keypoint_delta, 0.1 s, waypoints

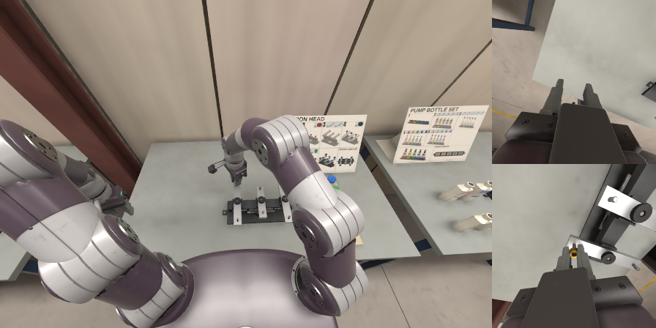R -41 645 424, 0 100 -1, 57 -1 -82, 15. L -429 594 259, 0 100 -1, 94 0 34, 40. Base. Camera 783, 0 78 63, 100 0 0

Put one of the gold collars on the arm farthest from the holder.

R500505500503500495495500505 L500500501500500498500500499 B499500500
